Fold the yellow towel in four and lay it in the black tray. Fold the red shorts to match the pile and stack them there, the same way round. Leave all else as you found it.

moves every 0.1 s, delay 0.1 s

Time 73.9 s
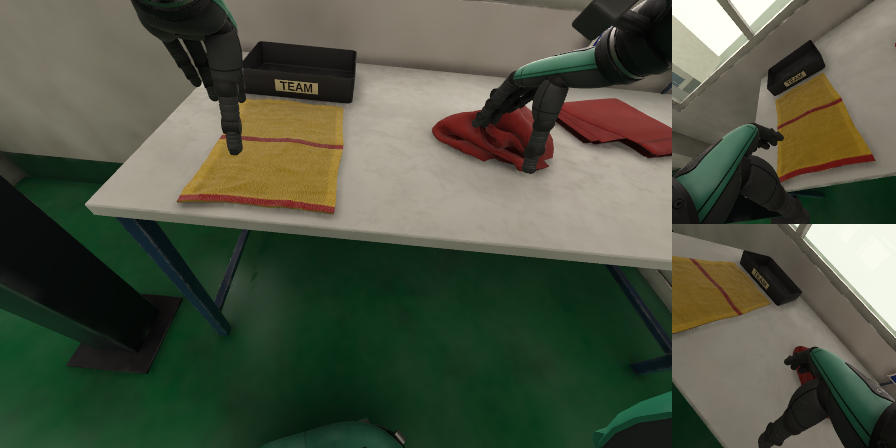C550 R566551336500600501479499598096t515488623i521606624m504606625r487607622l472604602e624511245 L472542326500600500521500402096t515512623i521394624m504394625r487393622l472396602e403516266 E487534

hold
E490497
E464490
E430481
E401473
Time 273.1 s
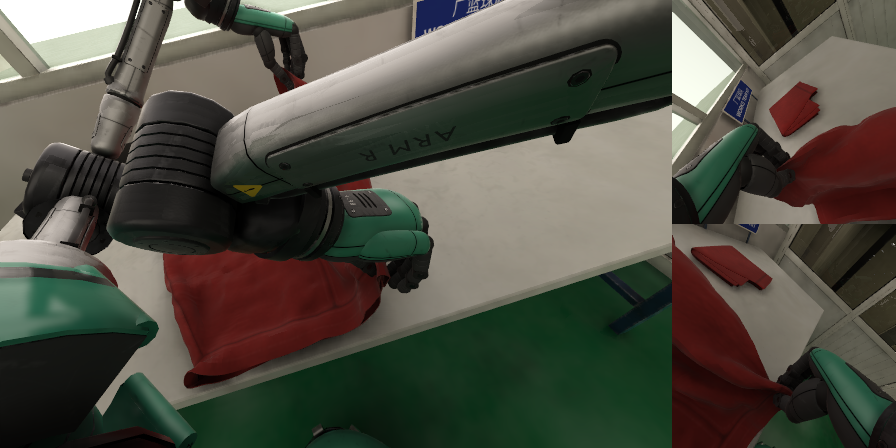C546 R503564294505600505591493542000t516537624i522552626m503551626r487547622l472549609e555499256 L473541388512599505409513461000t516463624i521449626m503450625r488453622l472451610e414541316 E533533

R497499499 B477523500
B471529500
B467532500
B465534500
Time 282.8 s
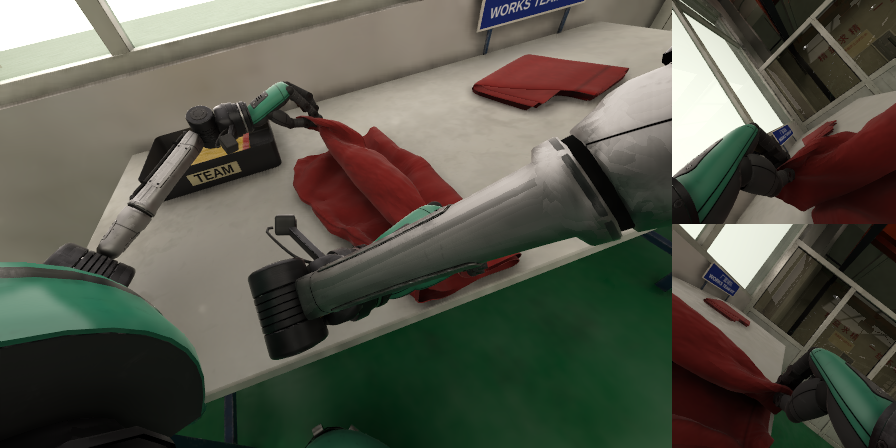C546 R525572302554579529571439535000t516538624i522553626m503552626r487547622l472549609e545500257 L479561391570564530441576474000t516462624i521448626m503450625r488453622l472451610e400564297 E533533

Le488472501
Le490473502
L499499500501500500500e493476502
Le496485501
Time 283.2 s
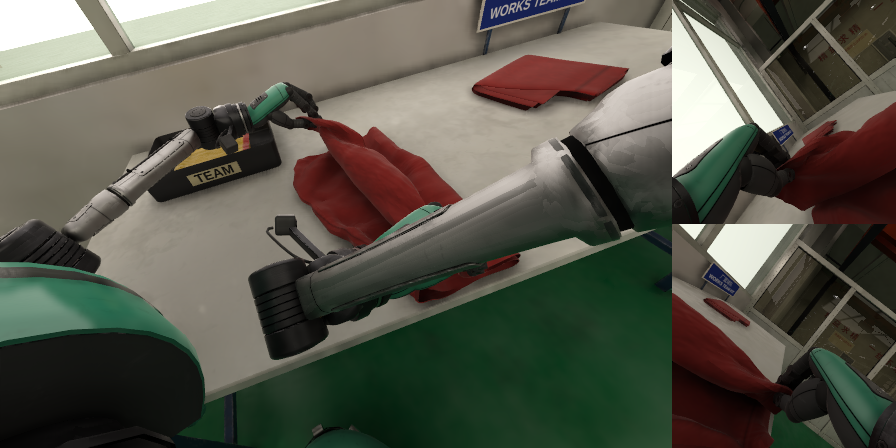C546 R525572302554579529571439535000t516538624i522553626m503552626r487547622l472549609e545500258 L479562391570564530441577474000t516462624i521448626m503450625r488453622l472451610e395553298 E533533

hold
hold
hold
hold
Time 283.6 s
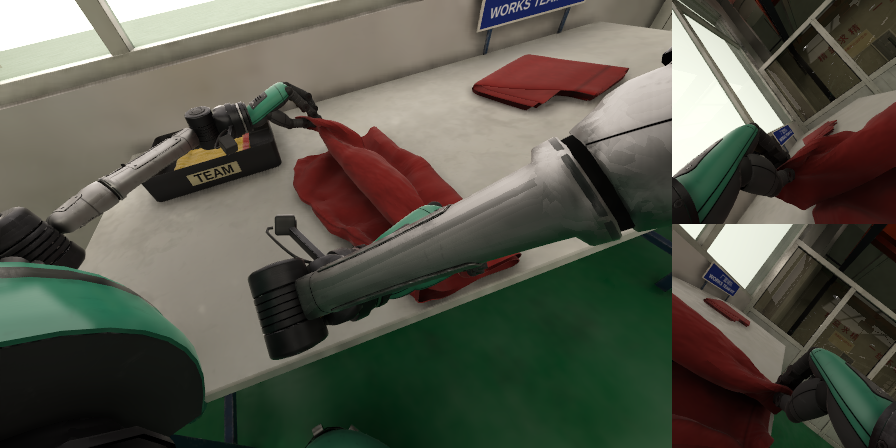C546 R525572302554579529571439535000t516538624i522553626m503552626r487547622l472549609e545500257 L479562391570564531441577475000t516462624i521448626m503450625r488453622l472451610e394549298 E533533

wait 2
R499500499 L499501500499499501500
R499501499500500501500 L498502499499499502500
R498502499499500503500 L497504498499500503500e499500499
R498503499498500504500e507504502 L496506498498500504500e499501498
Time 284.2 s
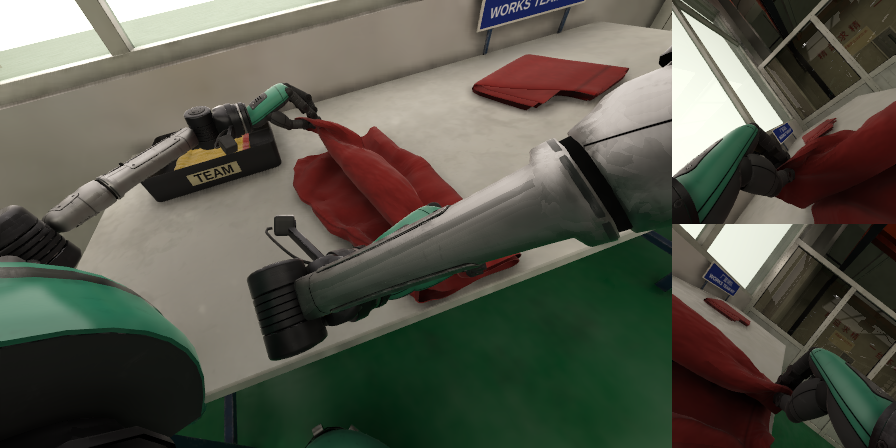C546 R525572302554579529571439535000t516538624i522553626m503552626r487547622l472549609e545500257 L478562391569566531440575473000t516462624i521448626m503450625r488453622l472451610e394548298 E533533

R497504498498500504500 L495509498497500505500e498499497
R497505498498500504500e508507503 L494509498497499506500e497495498
R497505498498499504500e509508503 L494510498497499506500
R497504499498500504500e510509503 L494510498498499506500
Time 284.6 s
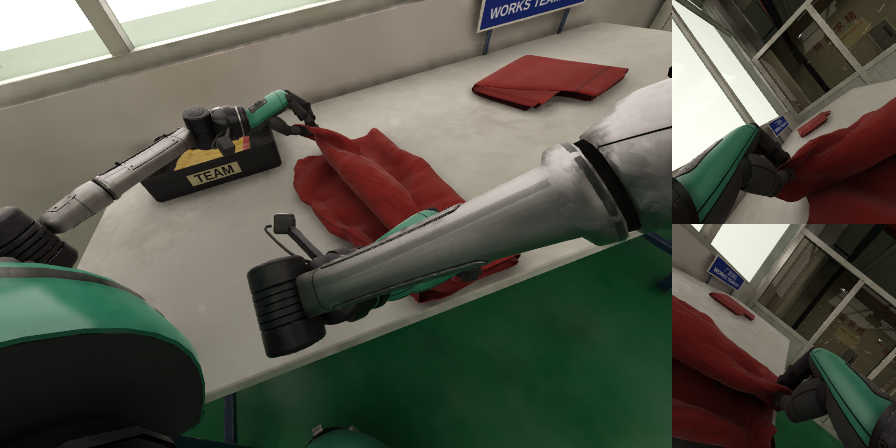C546 R523574301548584526575445537000t516538624i522553626m503552626r487547622l472549609e549503259 L476567390563573528434569470000t516462624i521448626m503450625r488453622l472451610e393547297 E533533

R497505499498500505500e509507502 L494510498498500507500
R497505499498500505500e508507502 L495511497497500507500e499496500
R497504498498500505500e508507502 L495508498497499506500e500498501
R497504498498500504500e507507502 L496510497497499506500
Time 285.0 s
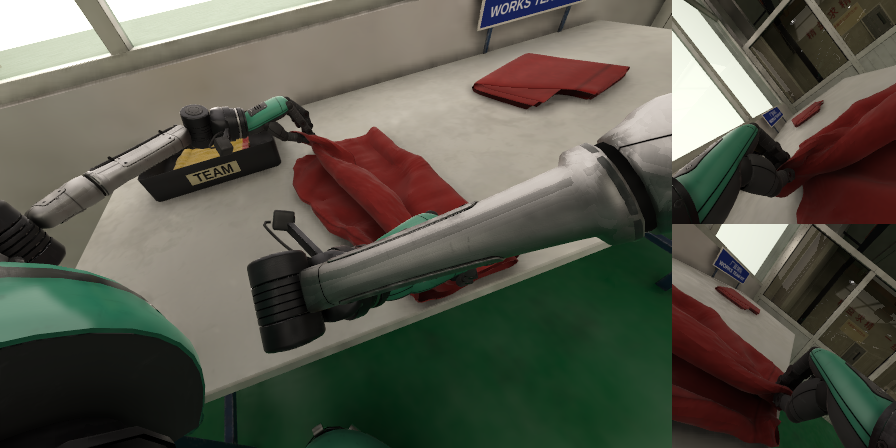C546 R522576301543587524578451539000t516538624i522553626m503552626r487547622l472549609e551505259 L473571390557578526429562467000t516462624i521448626m503450625r488453622l472451610e392545297 E533533

R497505498498500504500e507507502 L496510498497499507500
R498505499498500504500e507507503 L496509499497499507500
R498505498498500504500e508508503 L496509499496499507500
R498504498498500504500e507509502 L496510498496499507500e501497502
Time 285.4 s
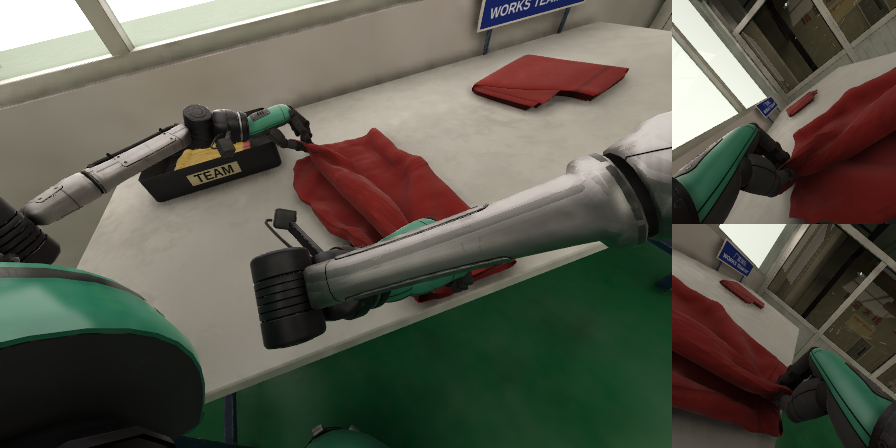C546 R521579301538590521581456540000t516538624i522553626m503552626r487547622l472549609e554509260 L472575389549584523424554464000t516462624i521448626m503450625r488453622l472451610e392543297 E533533

R498504499498500504500e507508501 L497509498497499507500e500497500
R498502499498500503500e505505501 L497505499498499506500e500496499
R498504498e504505501 L497507498498499504500
R499501499499500502500e502505501 L499504500499499502500
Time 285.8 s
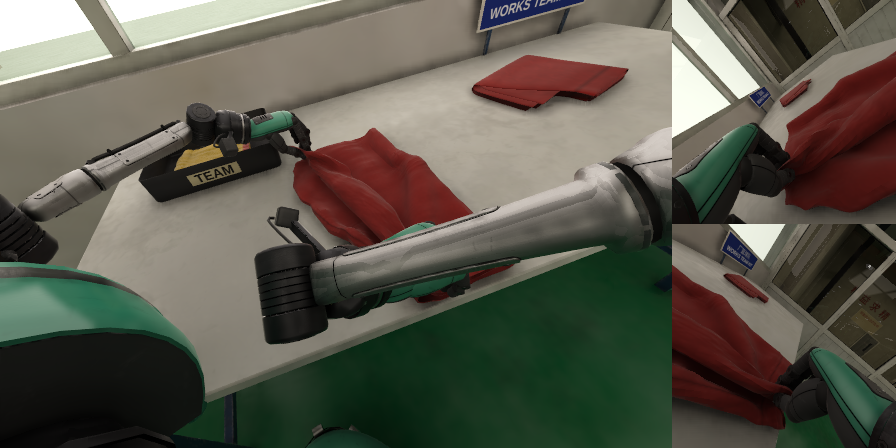C546 R520581300534592519583461541000t516538624i522553626m503552626r487547622l472549609e557512261 L470580388540589520420545460000t516462624i521448626m503450625r488453622l472451610e392542298 E533533

R500501500
L500500500500500501500
hold
hold
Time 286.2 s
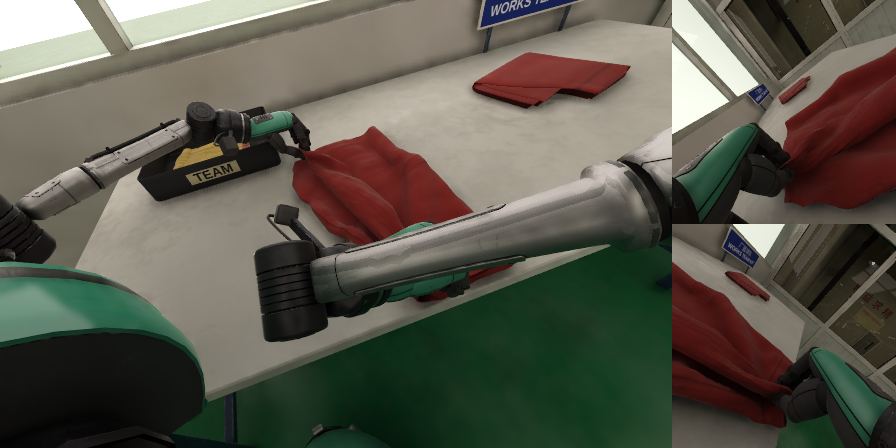C547 R519580300532593518583463541000t516538624i522553626m503552626r487547622l472549609e557512261 L469580388539590520420544460000t516462624i521448626m503450625r488453622l472451610e392541297 E533533

R499499499t504532485i497477490m502488494 L499499499t504466483i497523489
Rt502520492i498488495m501497497r499508501l498508502 L498499498t502478491i499512495m501500498r499492501l499493501
R498499499t500495500i499510500m500511500r499520502l497518502 Lt500503499i500490500m500483501r499480502l498479502
R498499499t499477501i500526500m498523500r500527500l500526501 L498499497t499523500i499477500m500472500r499470501l499472501
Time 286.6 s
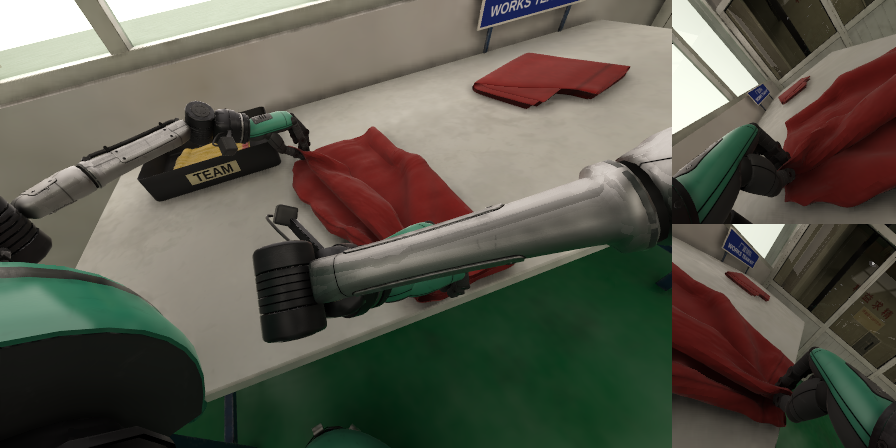C547 R519580300533593518583463541001t516537624i521552626m505553626r487551622l471553610e557512261 L469580388539590520420544460000t516462624i522448626m504448625r487449622l471448610e392540297 E533533

R498499499t499474500i499528498m499527499r501526500l502525499 L498498498t498529501i499473499m500475500r500478500l501477499
R498499499t499477500i499522498r501514498l502516498 L497498498t499524501i499479499m501484500r501489498
R498499499t500490499i500509499m500509499r501508499l502508498 L498499498t499509500r501493498l502492498
R498499499t500495500i500501500l500504499 L498499498m500498500
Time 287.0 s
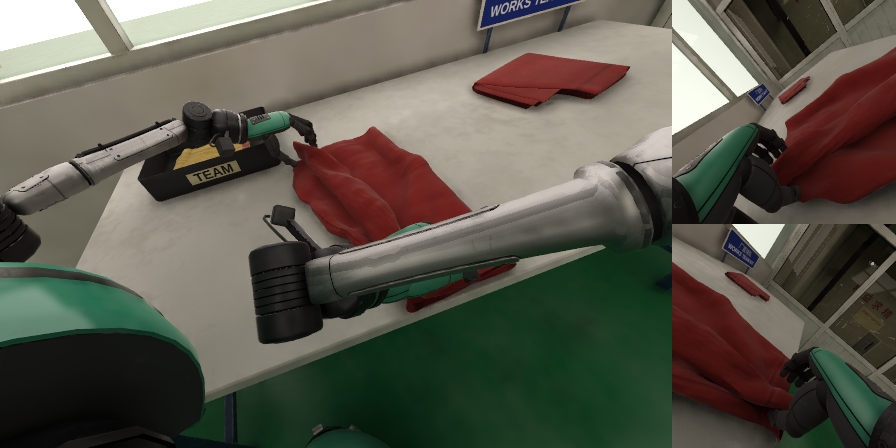C547 R518580299533593518583463541052t515513624i521581625m504580625r487578622l472580610e556512261 L468579387539590520420544460052t515487625i521421625m504420625r487424622l472422610e391537297 E533533

R498499499 L498499498t500499500
R498499499e498495499 L497499498
R496499499499499501500t500499500e497498500 L495498497499500501500
R493498498499499503500t501501500 L492498496499500502500
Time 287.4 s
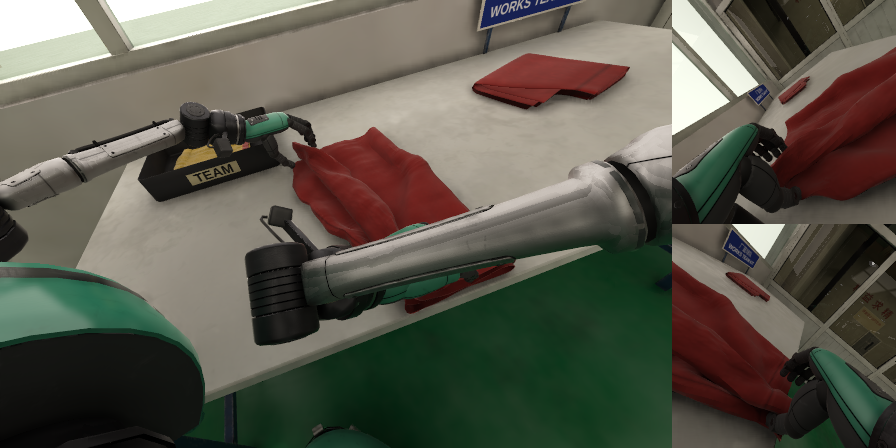C546 R518580299532593518583463541055t515510624i521580625m504580625r488581622l472583609e556512261 L468579387539590520420544460053t515487625i521419625m504419625r488419621l473418609e391534296 E533533

R490497496497499505500t500502500 L489498494498500503500e499480496
R488494495496499507500t500503500e505503500 L487495493498500504500e497480494
R489493495495498508500 L487492492498500505500e497481493
R491491496495498509500 L488490491497500506500e498483494
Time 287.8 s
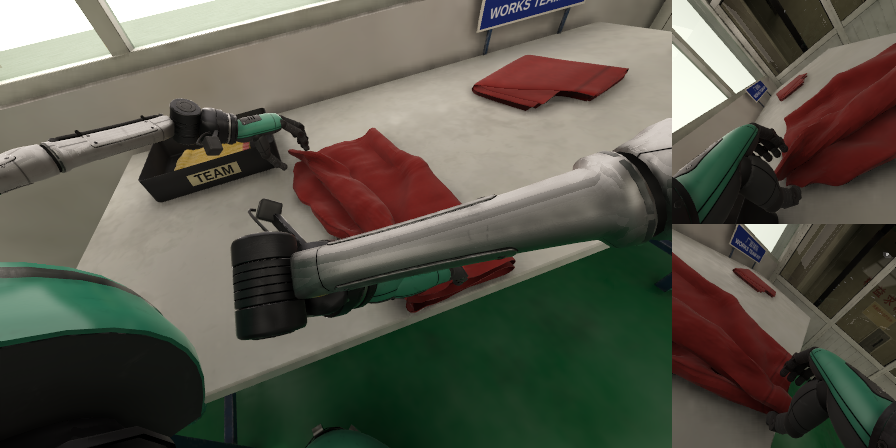C546 R513579298525596515585471544053t515512624i521580625m504580625r488581622l472583609e556513261 L463578384535592518418539459053t515487625i521419625m504419625r488419621l473418609e390527295 E533533

R496486498495497510500 L491486492496501507500e498487494
R500483498495495509500 L494483492496502508500e499491496
R503480498495494508500 L496479492496502509500e500493498
R503479498495494508500e519487489 L497478491495502509500
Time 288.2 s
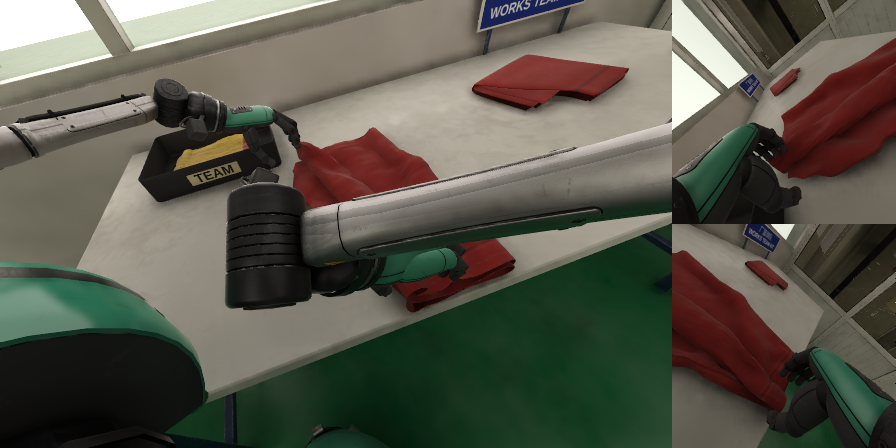C546 R511573297512599509585485551052t515513624i521580625m504580625r488581622l472583609e563512259 L459573381525596513414528458053t515487625i521419625m504419625r488419621l473418609e389521293 E533533

R502479498496494507500e515480487 L500480492496502508500
R502481498497495506500e512475485 L501483492496502507500
R503484498498495504500e509480487 L503487492497501505500
R505486499499495502500e509484488 L504489492498501504500
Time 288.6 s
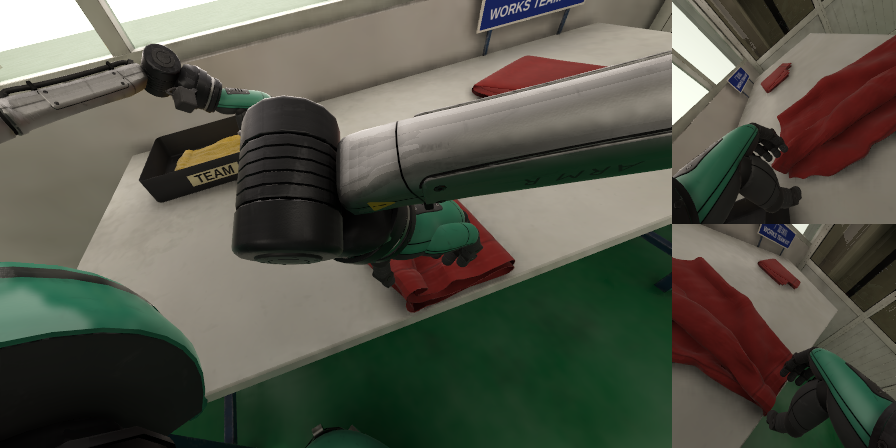C546 R512566296502600504582496558052t515513624i521580625m504580625r488581622l472583609e569505254 L458566377515599507410516459053t515487625i521419625m504419625r488419621l473418609e390518293 E533533

R508486499500495501500e509484487 L505489492498501504500
R510487499500495501500e510487487 L505489492498501504500
R512487501500495501500 L506490492498501504500
R514488502500495501500 L507491492499501504500
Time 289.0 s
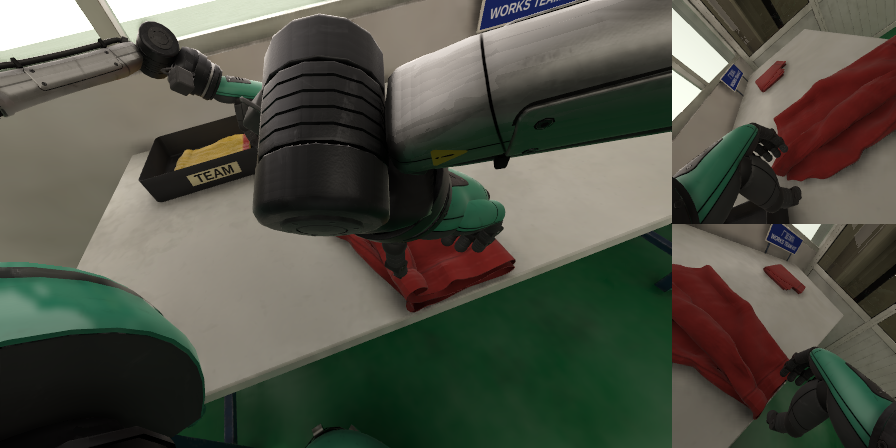C546 R515560296500600504577498563052t515513624i521580625m504580625r488581622l472583609e573499249 L460561374509600504409510460053t515487625i521419625m504419625r488419621l473418609e391513293 E533533

R516488502500495501500 L509491492499501504500
R518489502500495500500 L509491492498501504500
R520489503500495500500 L510492492498502504500
R522490503500495501500 L511493492498502503500
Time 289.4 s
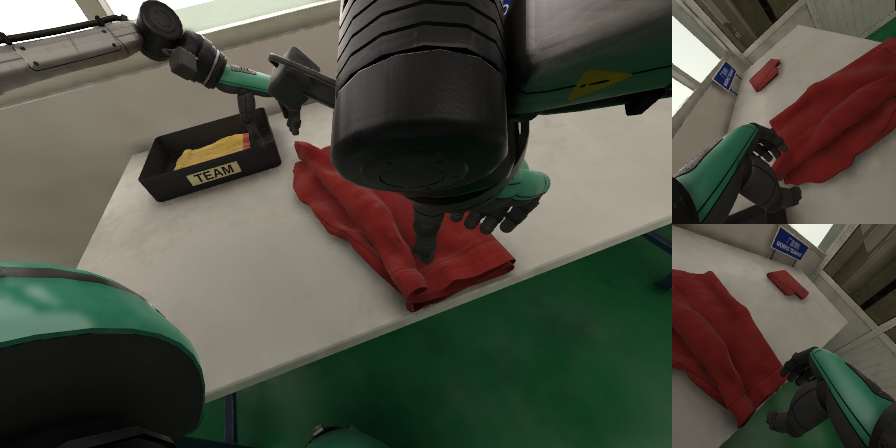C546 R522555296499600504572498569052t515513624i521580625m504580625r488581622l472583609e580498244 L463558371503600502408503461053t515487625i521419625m504419625r488419621l473418609e393509293 E533533

R524491504500496501500 L513494492498501503500
R525493504500496501500 L514494492498501504500e510484502
R527494505500495501500 L515495492499501504500e511483502
R528494505500495501500 L516496492499501504500e512484503
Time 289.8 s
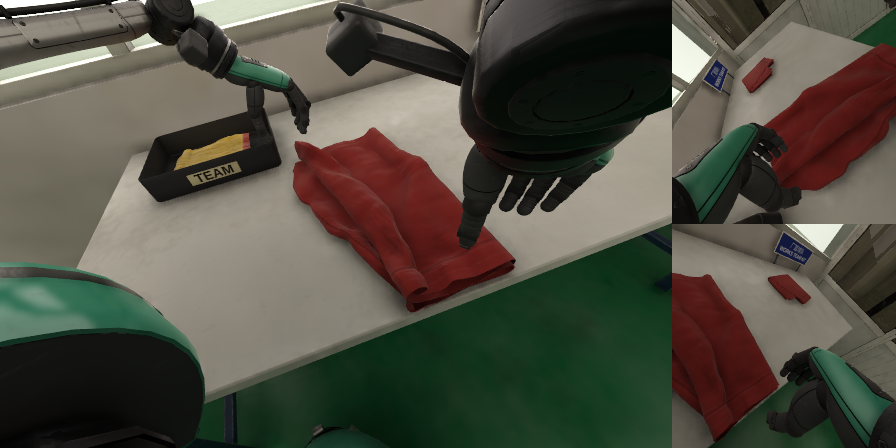C546 R531552298497600504568499573052t515513624i521580625m504580625r488581622l472583609e589499237 L468556367498600499407497463053t515487625i521419625m504419625r488419621l473418609e396504294 E533533

R527495505500496501500 L515497493498501503500
R523497504500496500500 L514497494498501503500
R518498504500497500500 L511499495
R513499503500498500500 L508499496500500501500
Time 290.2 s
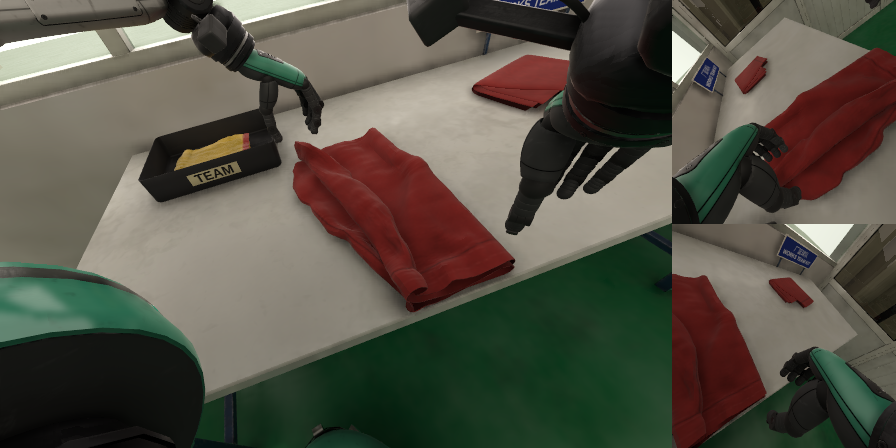C546 R541551300496600503563500578052t515513624i521580625m504580625r488581622l472583609e597502229 L474555364493600497407492465053t515487625i521419625m504419625r488419621l473418609e401498295 E533533

R507499501 L504499498500500501500
hold
L500500500
hold
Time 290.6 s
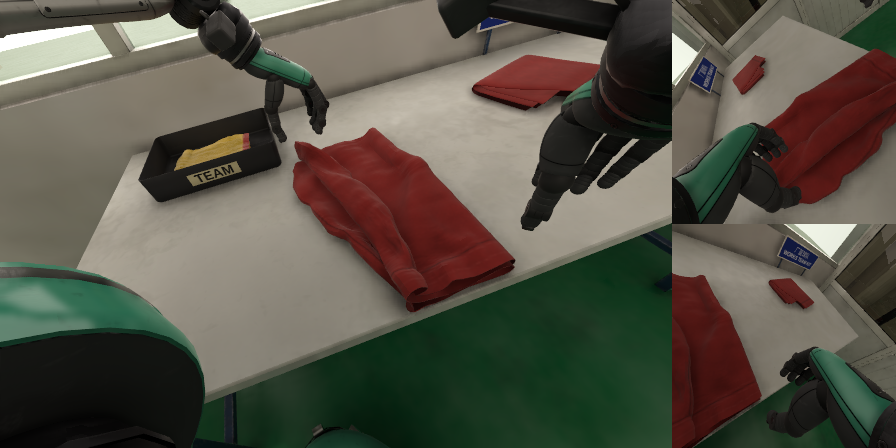C546 R544550300496600503562500578052t515513624i521580625m504580625r488581622l472583609e599503227 L476555364491600497407491465053t515487625i521419625m504419625r488419621l473418609e403497296 E533533

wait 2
L502500498t500505500i500495500m500495500r500494500l500494500
L506501497499500502500t500511500i500489500m500489500r500489500l500490499
L510503494499501503500t500515500i500486500m500485500r500486500l500488497
L514504492498501504500m500489500r500489500
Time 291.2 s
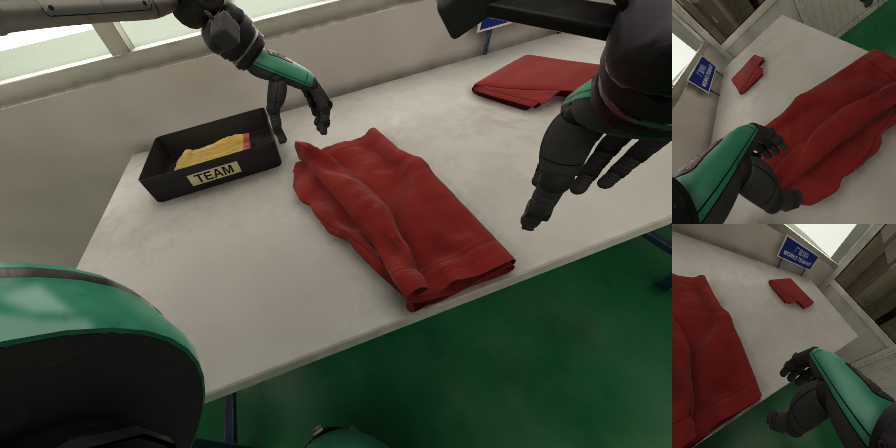C546 R544550300496600503562500578052t515513624i521580625m504580625r488581622l472583609e599503227 L477556363490599496407489465067t515494625i521412625m504412625r488412621l472409609e403496296 E533533

L517505490498500505500r500494500l500495498
L519505489498500506500l500499500e521483504
L520506488498501507500
L520506488498501506500l500499500e520490507
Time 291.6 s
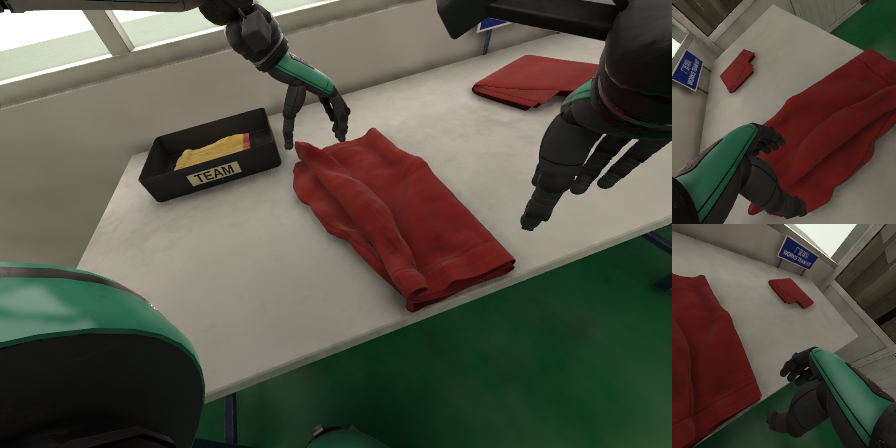C546 R544550300496600503562500578052t515513624i521580625m504580625r488581622l472583609e599503227 L484558359482598494408481466083t515503625i521405625m504404625r487404621l472403606e410491298 E533533

L520506489498501506500l500499500e517497509
L520506489497500506500e515500510
L520506489497500506500e516501511
L520506488498500506500e516501510
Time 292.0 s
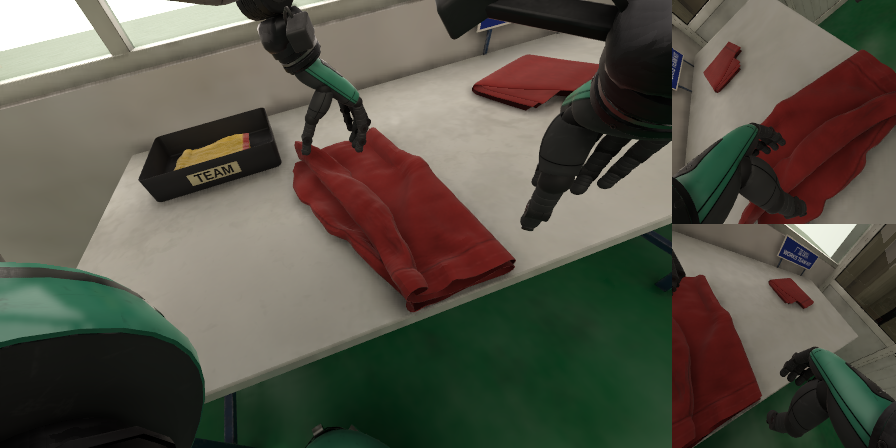C546 R544550300496600503562500578052t515513624i521580625m504580625r488581622l472583609e599503227 L492561354473596490410471468083t515503625i521405625m504404625r487403621l472403606e418489301 E533533

L519506488498501506500e517502511
L520506488498501506500e518503511
L520506489497501506500e519503511
R500500500 L519507489497500506500e520504511
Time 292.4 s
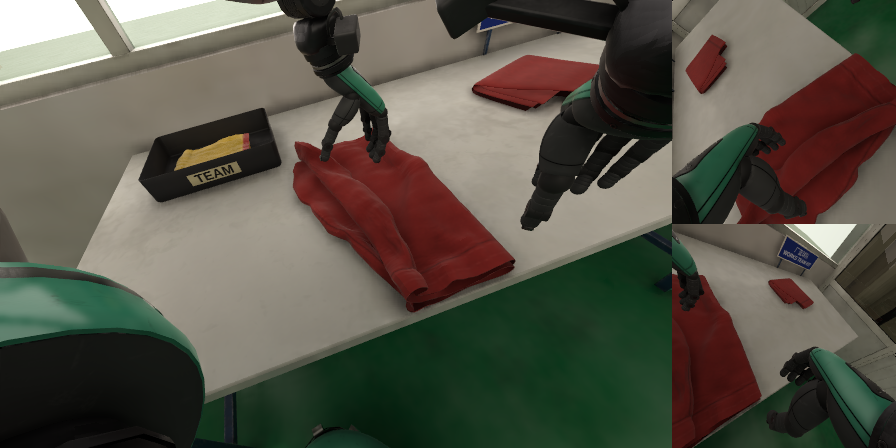C546 R544550300496600503562500578052t515513624i521580625m504580625r488581622l472583609e599503227 L499563349464593488412463470083t515503625i521405625m504404625r487403621l472403606e425489305 E533533

L518506490498500506500e517505510
L515505491499500505500e515506510
L512504493499501504500e511506508
L508503495499500502500e507506506
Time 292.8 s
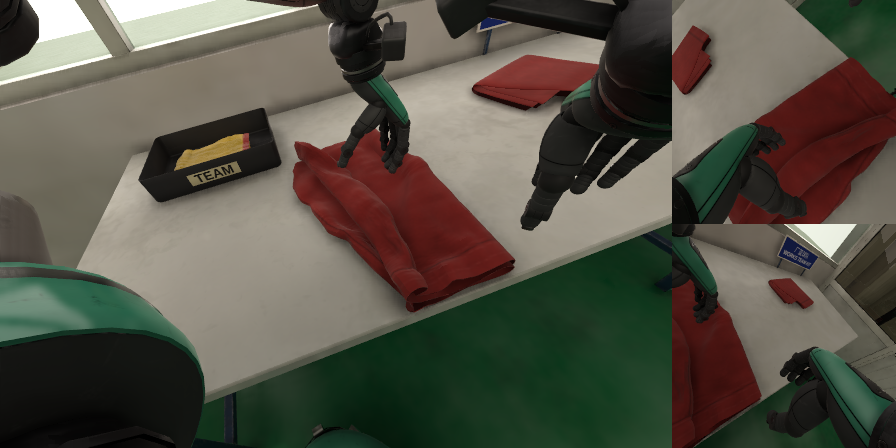C546 R544550300496600503562500578052t515513624i521580625m504580625r488581622l472583609e599503227 L506566345457589486416455471083t515503625i521405625m504404625r487403621l472403606e432491309 E533533

L504504497499500501500e503507505
L501505498e500506504
L500508497500500501500e499506504
L500512496e499508505
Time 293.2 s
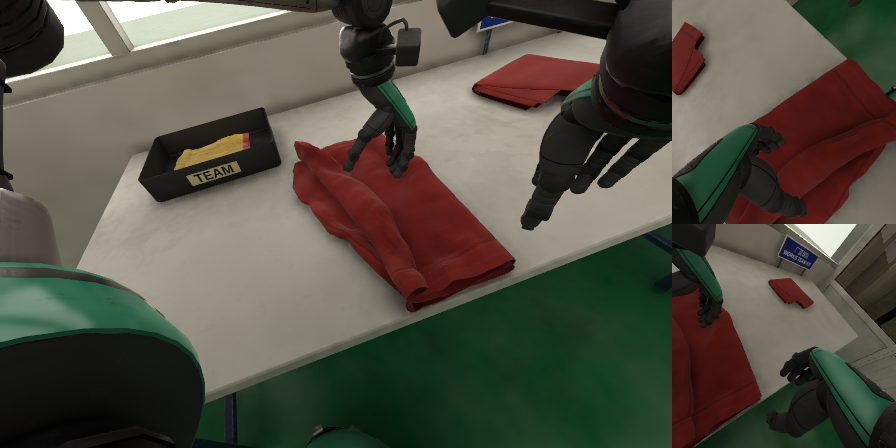C546 R544550300496600503562500578052t515513624i521580625m504580625r488581622l472583609e599503227 L507567343455588485416453472083t515503625i521405625m504404625r487403621l472403606e434493311 E533533

L500514496499500501500e498511506
L500515496499500501500e497513507
L499513496e498510505
L497510496500500501500
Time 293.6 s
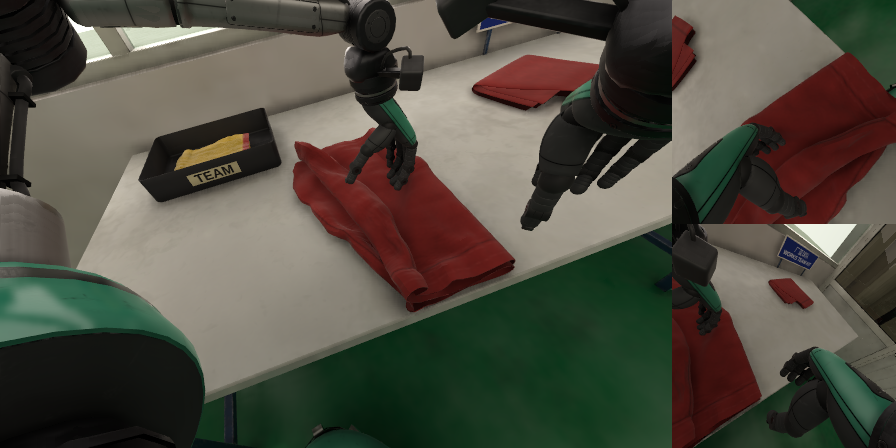C546 R544550300496600503562500578052t515513624i521580625m504580625r488581622l472583609e599503227 L507573342454587484417451472083t515503625i521405625m504404625r487403621l472403606e433498314 E533533

L496506496
L496502497500500501500
L493501497
L490500497
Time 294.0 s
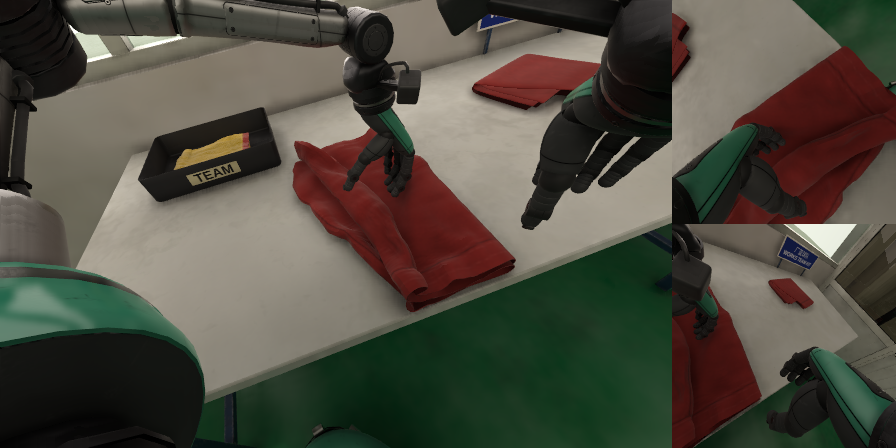C546 R544550300496600503562500578052t515513624i521580625m504580625r488581622l472583609e599503227 L506575340453587484418450472083t515503625i521405625m504404625r487403621l472403606e432499314 E533533

L487499496
L486499495
L485500495
L486500495
